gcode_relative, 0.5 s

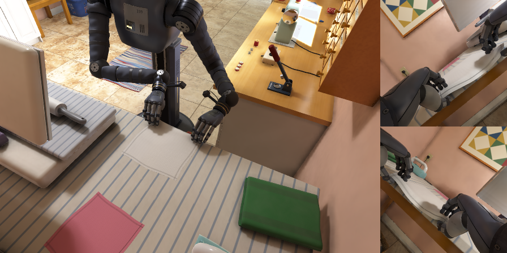R 379 246 4, 61 22 -77, 72 26 64, 22, tips 16 32 123, 21 67 125, 4 69 125, -12 66 122, -27 68 109. L 379 433 6, 63 -13 -77, -75 16 -64, 23, tips 15 -28 124, 21 -65 125, 4 -67 125, -12 -63 122, -28 -65 109. Camera 956 652 723, -63 -27 -73, -44 90 4

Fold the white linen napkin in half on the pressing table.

T1 G91 G1 X-4.2 Y0.1 Z4.0 A0.0 B0.0 C0.0 S15.0
T1 M100 (thumb) -0.5 -1.0 2.5
T1 M100 (index) 0.0 -3.0 0.9
T1 M100 (middle) 0.0 -7.8 0.3
T1 M100 (ring) 0.0 -8.9 0.0
T1 M100 (little) 0.0 -9.0 0.0
T2 G91 G1 X-4.2 Y0.0 Z4.0 A0.0 B0.0 C0.0 S8.2
T2 M100 (thumb) 0.2 -5.4 0.2
T2 M100 (index) 0.0 8.5 0.6
T2 M100 (middle) 0.0 8.1 0.1
T2 M100 (ring) 0.0 10.5 0.1
T2 M100 (little) 0.5 9.2 0.1
